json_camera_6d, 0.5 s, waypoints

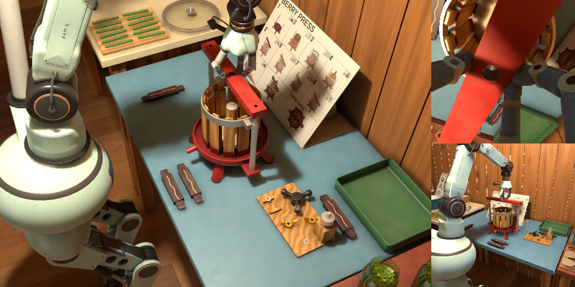R 57 -181 1315, -3 67 74, 93 -25 26, 28, tips 0 -39 146, 12 10 141, 3 10 145. Base. Camera 1136, -1 -68 -73
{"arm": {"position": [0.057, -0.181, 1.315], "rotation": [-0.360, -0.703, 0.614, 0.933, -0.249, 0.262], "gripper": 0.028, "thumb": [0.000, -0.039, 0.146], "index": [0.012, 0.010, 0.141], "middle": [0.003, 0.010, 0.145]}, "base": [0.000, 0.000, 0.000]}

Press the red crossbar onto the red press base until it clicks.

{"arm": {"position": [0.057, -0.178, 1.319], "rotation": [-0.360, -0.704, 0.613, 0.932, -0.245, 0.266], "gripper": 0.013, "thumb": [0.000, 0.002, 0.127], "index": [-0.013, -0.007, 0.120], "middle": [0.028, -0.023, 0.107]}, "base": [0.000, 0.000, 0.000]}
